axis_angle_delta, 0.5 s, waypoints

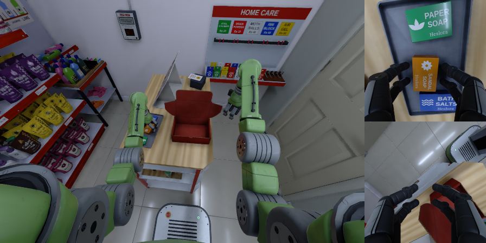R 600 -228 1058, 0 -1 -100, -76 65 -1, 28, tips 19 -22 147, 18 22 146, -18 22 146, -18 -22 146. L 585 271 883, 0 0 -100, 26 96 0, 65, tips 19 40 146, 18 -40 146, -18 -40 146, -18 41 146. Base. Head 5 52. Camera 110 6 1582, 62 5 -79, 8 -100 0

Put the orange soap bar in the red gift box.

right position: 0.0 0.0 0.0; gripper: 2.8; thumb: 0.0 0.1 0.0; index: 0.0 0.0 0.0; middle: 0.0 0.1 0.0; ring: 0.0 0.1 0.0
left position: 0.0 -0.1 0.0; gripper: 3.0; thumb: 0.0 -1.8 -0.2; index: 0.0 2.1 -0.3; middle: 0.0 2.1 -0.3; ring: 0.0 -2.2 -0.3
base: 0.0 0.0 0.0
